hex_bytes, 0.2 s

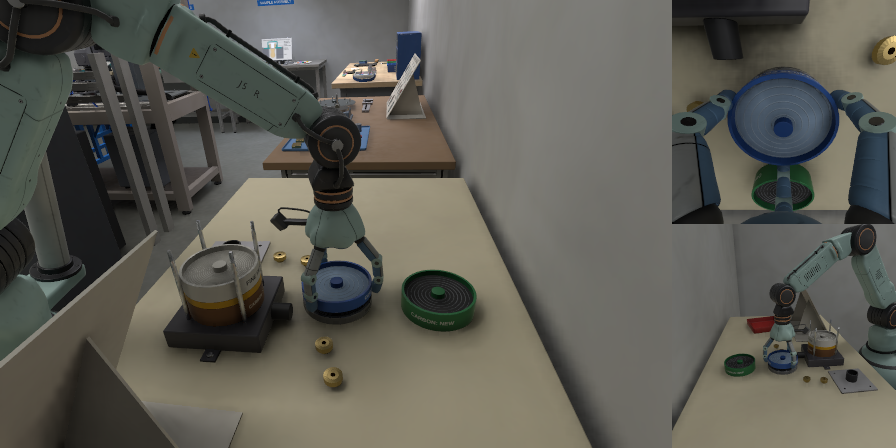R -17 391 522, -1 100 0, 61 1 79, 113, tips 0 -65 148, 56 31 147, -56 32 147. Base. Camera 431, -2 47 88, 100 5 0

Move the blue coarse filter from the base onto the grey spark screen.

80380182F8008008004E9800800800800800800800800800800800800
